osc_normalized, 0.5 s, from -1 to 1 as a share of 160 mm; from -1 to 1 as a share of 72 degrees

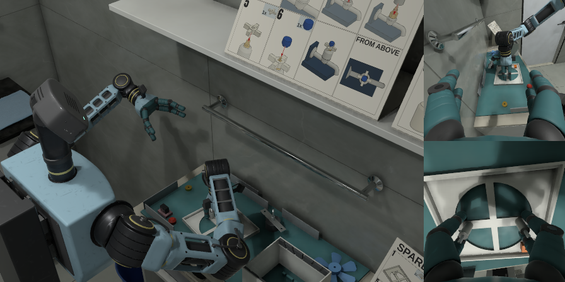R 476 -85 24, 0 0 -100, -22 -97 0, 90, tips 18 -53 131, 19 53 131, -19 53 131, -19 -54 131. L 524 203 255, 5 -96 -28, -98 1 -21, 112, tips 19 66 131, 19 -66 131, -19 -66 131, -19 66 131. Camera -334 -983 1264, 53 60 -60, 72 -69 -5

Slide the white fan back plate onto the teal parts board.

[-0.058, -0.064, 0.004, 0.004, 0.003, -0.389, -0.64, 0.000, 0.000, 0.000, 0.000, 0.006, -0.004, 0.000, 0.000, 0.000, 0.000, 0.009, 0.004, 0.000, 0.000, 0.000, 0.000, 0.000, 0.000, -1.00, 0.000, 0.000, 0.000, 0.000, 0.000, 0.000, 0.000, 0.000, 0.000, 0.000, 0.000, 0.000]
